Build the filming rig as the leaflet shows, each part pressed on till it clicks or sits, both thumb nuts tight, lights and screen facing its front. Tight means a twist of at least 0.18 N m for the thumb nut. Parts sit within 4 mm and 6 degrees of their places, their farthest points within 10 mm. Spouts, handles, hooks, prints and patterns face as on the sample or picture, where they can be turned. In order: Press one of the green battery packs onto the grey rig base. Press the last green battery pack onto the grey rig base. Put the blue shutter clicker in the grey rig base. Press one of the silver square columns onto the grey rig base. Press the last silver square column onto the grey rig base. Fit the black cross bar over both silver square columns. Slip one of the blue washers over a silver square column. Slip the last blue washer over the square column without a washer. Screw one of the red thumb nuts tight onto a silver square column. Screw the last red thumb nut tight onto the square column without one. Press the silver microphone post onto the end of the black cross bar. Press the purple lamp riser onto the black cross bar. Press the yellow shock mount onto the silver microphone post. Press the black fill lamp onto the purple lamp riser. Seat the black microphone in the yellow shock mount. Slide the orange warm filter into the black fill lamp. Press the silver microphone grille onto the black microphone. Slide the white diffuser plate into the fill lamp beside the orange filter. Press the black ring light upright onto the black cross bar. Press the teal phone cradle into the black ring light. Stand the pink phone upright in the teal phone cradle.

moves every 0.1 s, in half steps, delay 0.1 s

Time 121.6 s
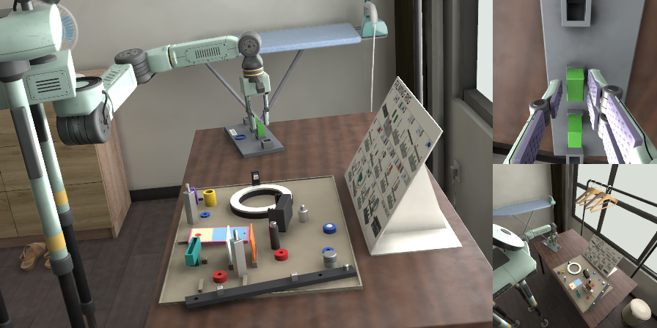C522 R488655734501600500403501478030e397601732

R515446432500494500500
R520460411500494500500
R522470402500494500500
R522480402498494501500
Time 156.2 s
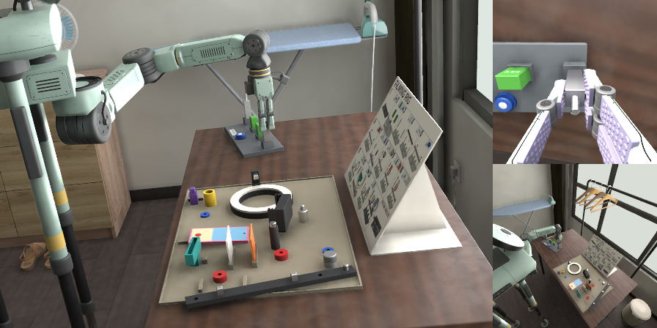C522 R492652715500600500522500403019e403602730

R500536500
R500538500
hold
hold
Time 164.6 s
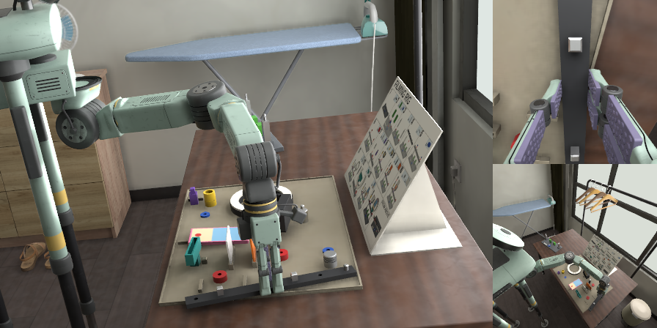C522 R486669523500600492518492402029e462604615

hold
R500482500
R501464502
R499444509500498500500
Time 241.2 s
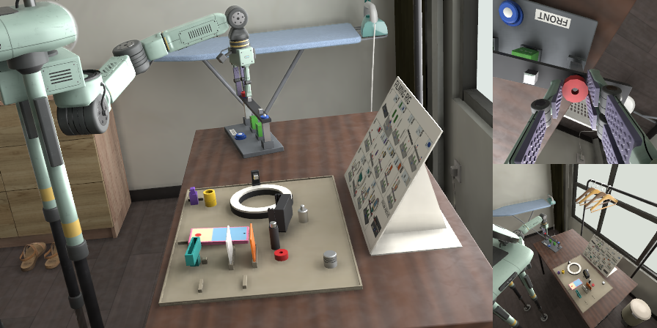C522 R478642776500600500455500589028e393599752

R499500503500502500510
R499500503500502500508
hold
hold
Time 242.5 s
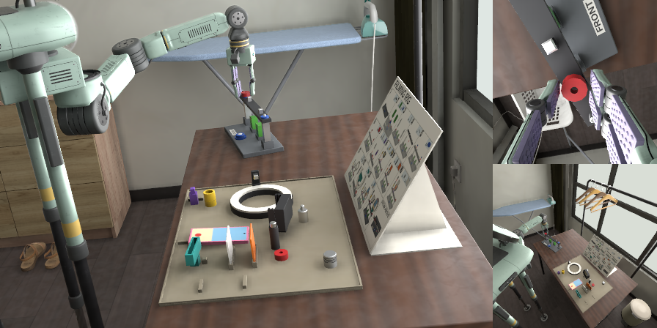C522 R478642776500600500401500516036e393598751

R500498500500394500500
R500500500500390500500
R500500500500392500500
R500500500500394500500
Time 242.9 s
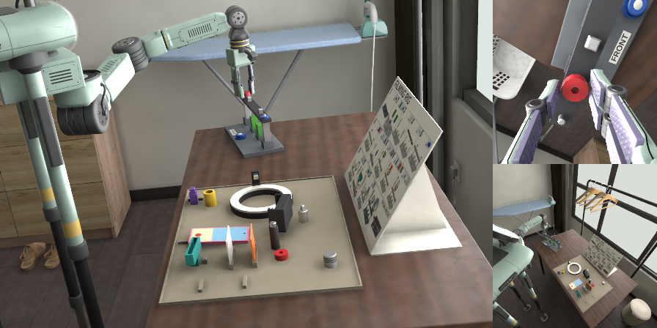C522 R478642776500600500422500438036e393596751

R500500500500392500500
R500500500500392500500
R500500500500392500500
R500500500500392500500
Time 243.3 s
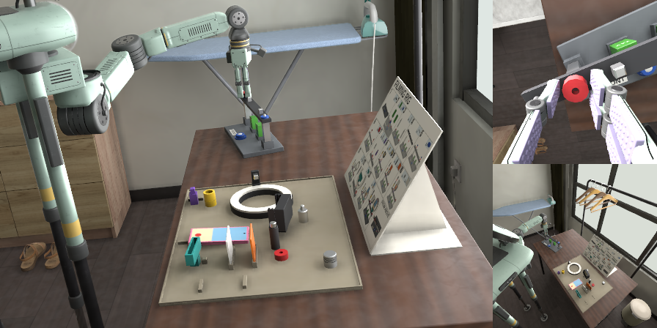C522 R478642776500600500492500400036e392594751

R500500500500396500500
R500500500500416500500
R500500500500440500500
R500500500500466500500
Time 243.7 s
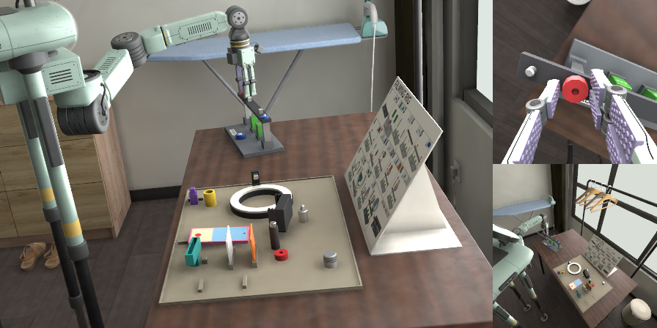C522 R478642776500600500562500421036e392592750

hold
hold
R500500500500500500483
hold
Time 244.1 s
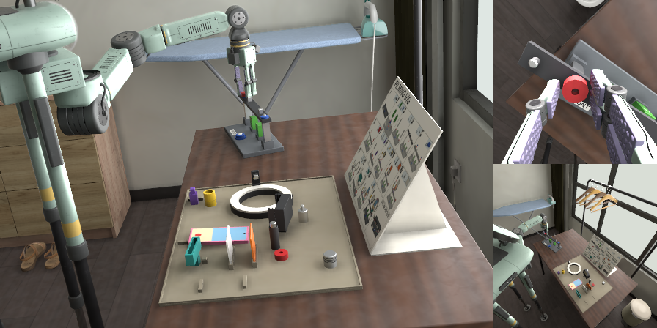C522 R478642776500600500573500431036e392592750

hold
hold
hold
hold
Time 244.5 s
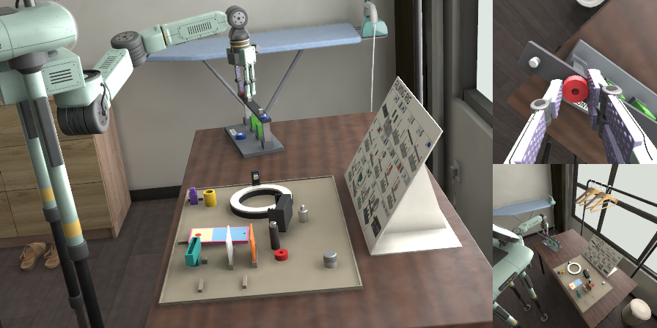C522 R478642776500600500573500432028e392592750

hold
hold
hold
hold
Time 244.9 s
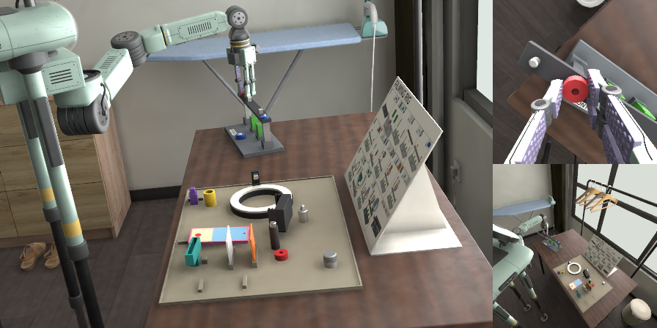C522 R478642776500600500573500432028e392592750

R500500500500518500500
R500500500500530500500
R500500500500524500500
hold
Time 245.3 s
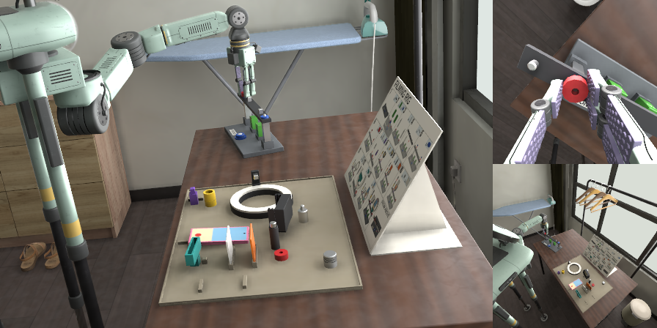C522 R478642776500600500566500425028e392592750

hold
R500500500500504500512
hold
hold
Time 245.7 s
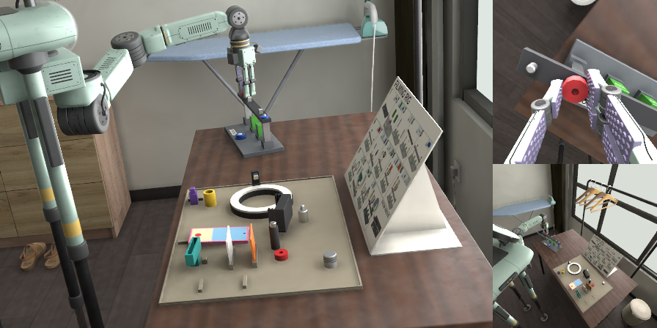C522 R478642776500600500563500422028e392592750

hold
R498498501
R498484501
R499468498
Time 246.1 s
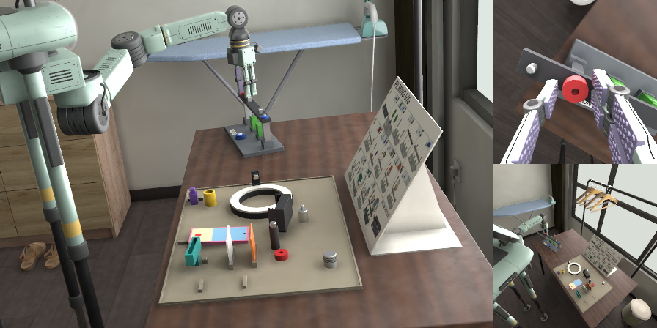C522 R478642776500600500562500422040e392592750

R501460487
R502460471500498500504
R504466443500496500500
R506472414500496500500e490484497
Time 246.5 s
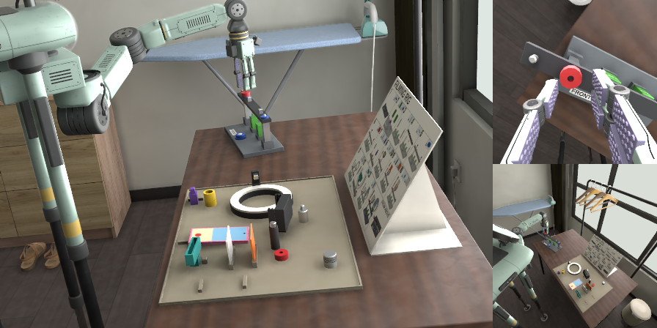C522 R478634773500600500562500422041e392588749

R508480396500494500500
R506488393500494500500
R507492390498494501500
R507494390498494501500
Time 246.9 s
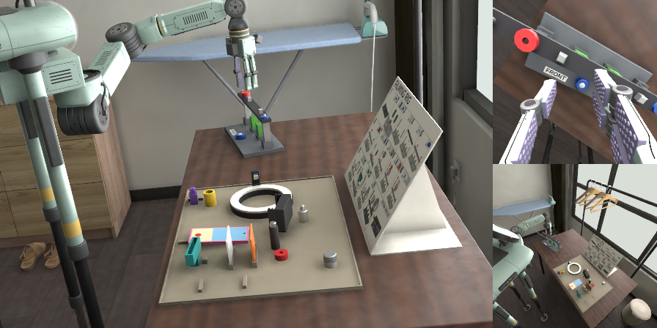C522 R480629752500600501565500424044e390584748

R509496389498494501500
R510498391498494501500
R508500392498494501500
R507500388500494500500
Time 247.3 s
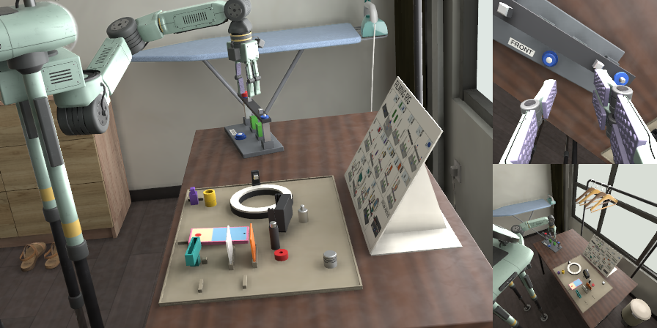C522 R481628728500600500569500428044e394580746

R506500393500494500500e535492485
R508502392497494499500e548516490
R508504392497494499500e553518488
R507504390498494501500
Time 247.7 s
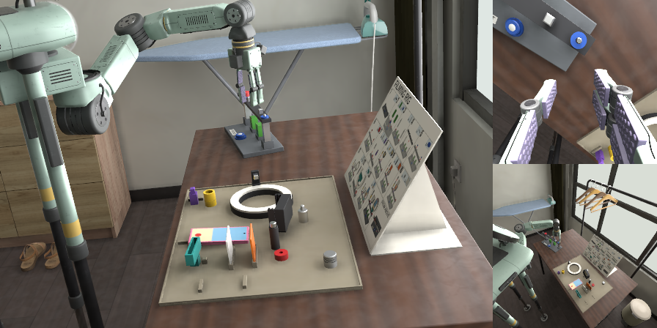C522 R483628704500600501572500431044e402579742

R509504394498494501500
R508504392500494500500e565514469
R507506390500494500500e570520465
R507508395498494501500e562504459
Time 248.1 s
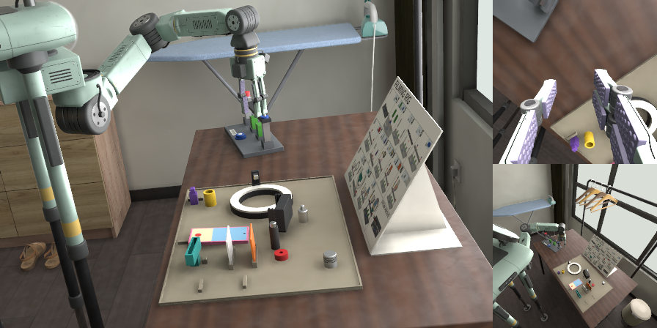C522 R485629680500600501576500434044e415580736

R507506390497494499500
R507506390499494498500
R509508394500494500500e570518441
R507508395498496501500e569526439
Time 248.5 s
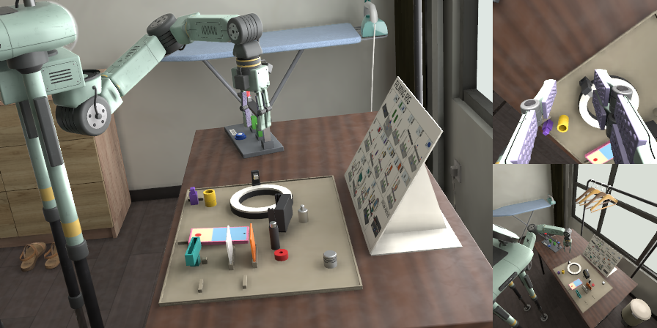C522 R486631656500600500579500438044e429579725

R507510395497496499500e558508433
R507508390499494498500e552496424
R507510390500494500500
R508512392500494500500
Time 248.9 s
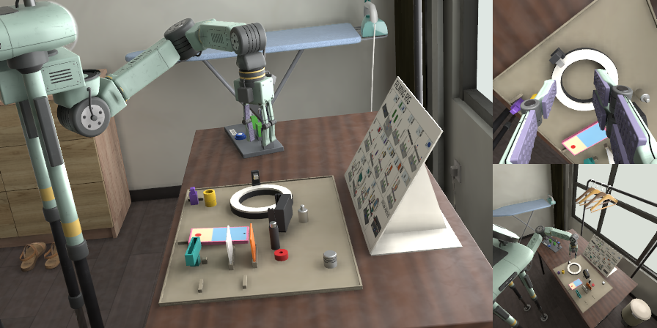C522 R488633632500600500581500441044e443581710

R507512395497494499500
R506512393497494499500
R508514392499494498500
R508516392499494498500
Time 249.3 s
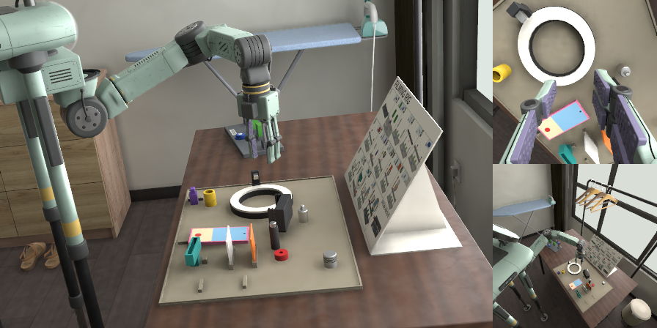C522 R489636608499600500584501445044e452581690

R506518393499494498500
R509518394499494498500
R509520394497494499500
R509522394497494499500
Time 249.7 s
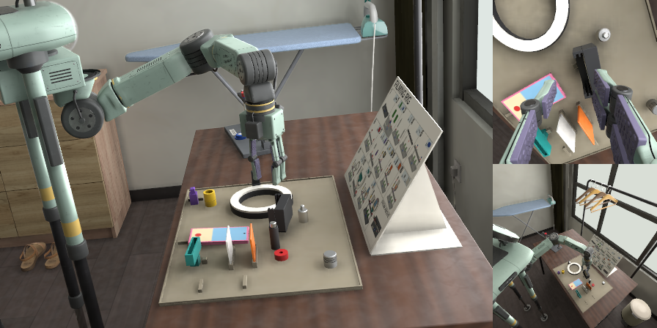C522 R491639584500600501586501449044e457584667

R508528396499494498500
R508532398499496498500
R507538416499496498500
R506542442
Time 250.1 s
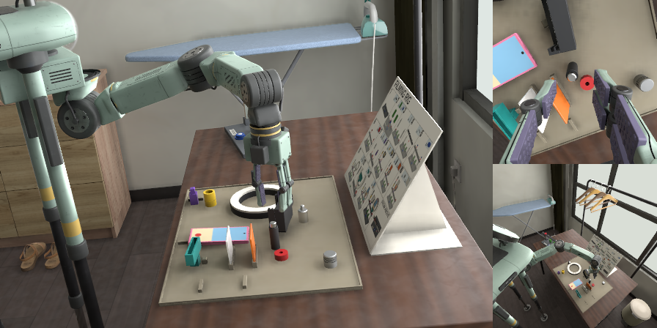C522 R492645561500600501588501453044e456589643

R506552470497498499500
R503560492
R503556501
R501540502
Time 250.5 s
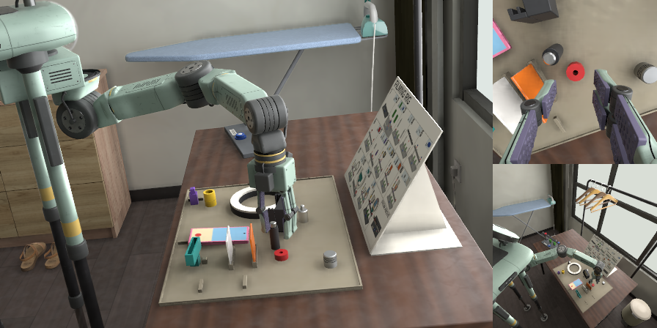C522 R493656553500600500589500455044e455596635

R500522500
R501508502
hold
hold
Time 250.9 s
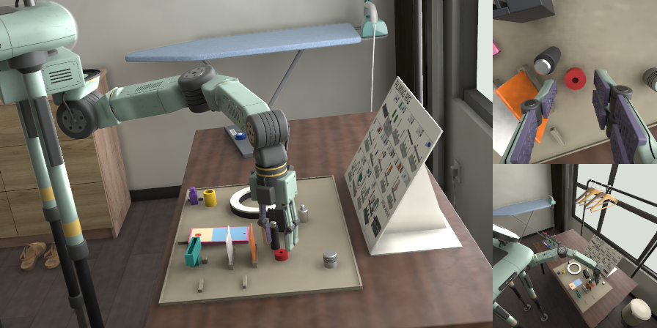C522 R493662553500600500589500454044e456599636

R502512499
R502526499
R502532499
R500530500
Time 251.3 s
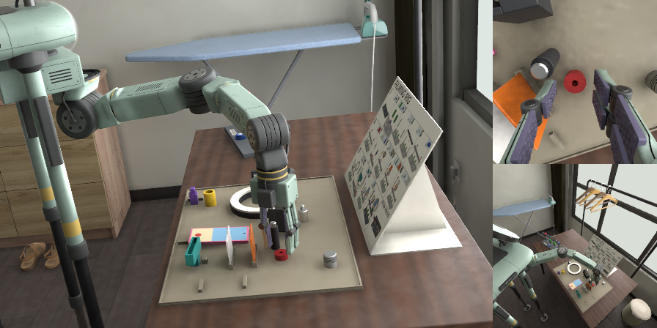C522 R494665553500600500589500454044e456600636

R500518500
hold
R500500500
R500500500501500502475
